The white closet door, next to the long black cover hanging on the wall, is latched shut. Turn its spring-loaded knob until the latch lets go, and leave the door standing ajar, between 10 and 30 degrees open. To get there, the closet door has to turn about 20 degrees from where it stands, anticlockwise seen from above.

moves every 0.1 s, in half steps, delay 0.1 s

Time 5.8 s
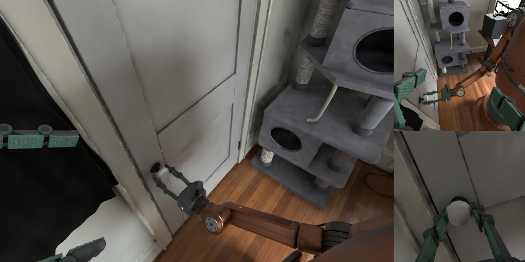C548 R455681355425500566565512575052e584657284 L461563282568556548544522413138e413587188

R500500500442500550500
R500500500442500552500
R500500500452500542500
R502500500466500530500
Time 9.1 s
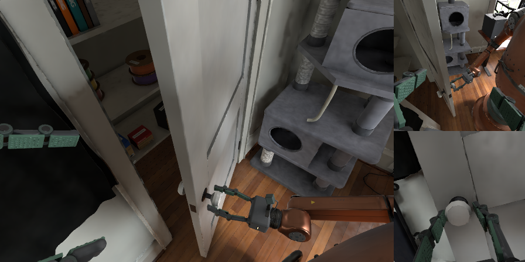C548 R505682329407500536536502593067e642637299 L461563282568556548543522413138e413587188

R550500480
R564500474
R572500470e550466476
R570498472e546468476
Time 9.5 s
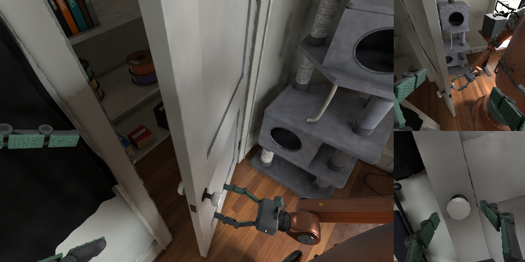C548 R513682326407500536536502593099e647633297 L461563282568556548543522413138e413587188

R558500476e538472480
R544500484e526478490
R524498490e514488494
Re506494498
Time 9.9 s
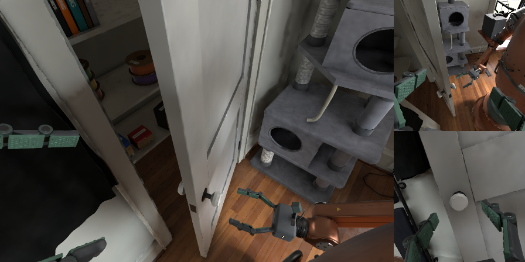C548 R523682322407500536536501593100e654628294 L461563282568556548544522413138e413587188

hold
R500500500
hold
hold
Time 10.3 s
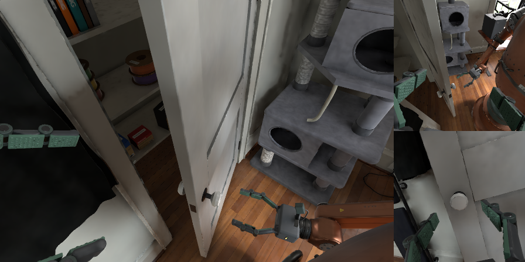C548 R525681322407500536536502593100e655627293 L461563282568556548544522413138e413586188

hold
hold
hold
hold
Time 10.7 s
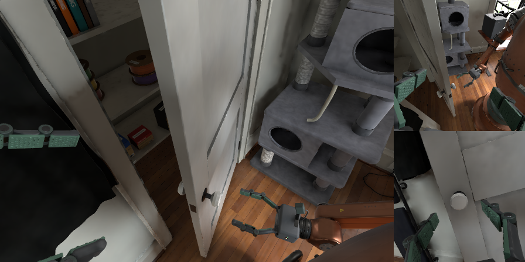C548 R525682322407500536536502593100e655627293 L462563282568556548543522413138e413586188

hold
hold
hold
hold
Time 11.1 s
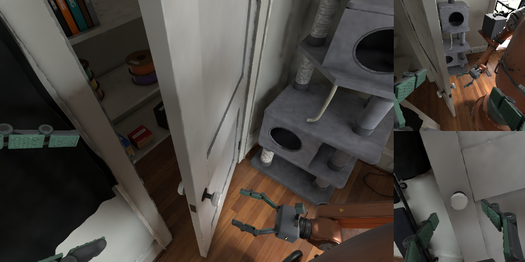C548 R525682322407500536536502593100e655627293 L462563282568556548543522413138e413586188

done
